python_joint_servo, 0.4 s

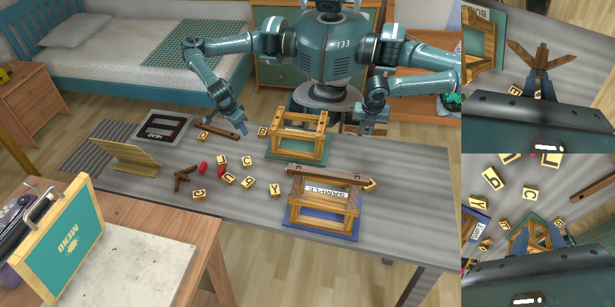R joints 102 54 -100 102 -65 92 -102, 408 -230 184, -27 16 -95, -52 -86 0, 39. L joints 106 58 -104 136 -74 86 -101, 278 193 160, -18 -1 -98, -7 100 0, 11. Torso joints 433. Base. Camera 1253 183 1001, -62 -35 -70, -38 92 -12
right.servo_j([1.786, 0.947, -1.744, 1.775, -1.137, 1.614, -1.781])
right.gripper.move(0.039)
left.servo_j([1.856, 1.012, -1.812, 2.368, -1.286, 1.495, -1.755])
left.gripper.move(0.011)
torso.move(0.433)
base.move(0.000, 0.000, 0.000)

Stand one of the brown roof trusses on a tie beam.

right.servo_j([1.785, 0.948, -1.745, 1.777, -1.139, 1.611, -1.781])
left.servo_j([2.029, 0.794, -1.758, 2.398, -1.301, 1.462, -1.122])
left.gripper.move(0.000)
torso.move(0.434)
